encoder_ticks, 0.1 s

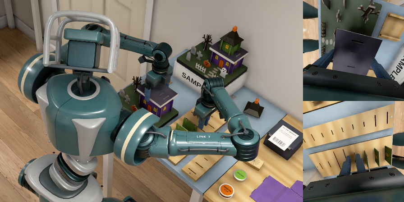R joints 110 63 -112 116 -83 82 -31, 406 -277 91, 0 1 -100, -99 15 0, 16. L joints 87 8 -83 89 87 -97 163, 428 -38 100, 0 0 -100, 99 -14 0, 106. Torso joints 327. Base. Camera -681 -666 1320, 61 36 -71, 58 -81 9
3305,2761,771,3363,1103,2984,1697,16,3041,2141,1103,3061,3041,950,3898,106,327,0,0,2048

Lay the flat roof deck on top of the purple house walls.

3305,2761,771,3363,1103,2984,1696,16,3037,2142,1101,3061,3037,953,3897,105,327,0,0,2048
